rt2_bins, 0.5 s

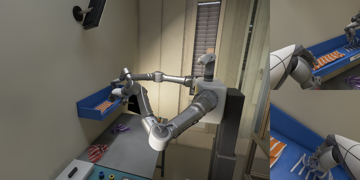R 865 -96 412, 10 -1 -99, 99 -10 10, 0, tips 16 39 135, 25 52 135, 6 58 137, -11 51 131. L 674 240 453, 27 -38 -88, -95 5 -32, 35, tips 14 -25 134, 25 -76 135, 6 -76 135, -11 -77 131. Base. Camera 216 1178 831, 31 -91 -28, -95 -32 -1

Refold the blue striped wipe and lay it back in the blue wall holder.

0 122 118 166 127 120 135 255 128 128 128 128 128 128 128 128 128 128 128 128 123 120 121 103 131 133 169 128 128 128 128 128 128 128 128 128 128 128 128 128 128 128
